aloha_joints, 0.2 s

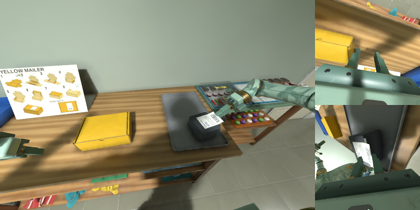R joints 100 68 -115 64 -62 103 -58, 469 -419 103, -10 76 -64, 8 -64 -77, 26. L joints 88 89 -79 133 102 -89 70, 415 369 155, 34 -2 -94, 4 100 0, 40. Torso joints 276. Base. Head -13 42. Camera 173 -18 517, 72 -16 -68, -22 -98 0
[1.543, 1.552, -1.382, 2.326, 1.777, -1.552, 1.222, 0.37, 1.738, 1.185, -1.999, 1.122, -1.086, 1.792, -1.006, 0.24, 0.276, 0.000, 0.000, 0.000, -0.219, 0.742]

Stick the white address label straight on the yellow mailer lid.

[1.543, 1.553, -1.382, 2.326, 1.777, -1.552, 1.222, 0.37, 1.737, 1.184, -1.999, 1.120, -1.086, 1.792, -1.007, 0.12, 0.276, 0.000, 0.000, 0.000, -0.220, 0.742]
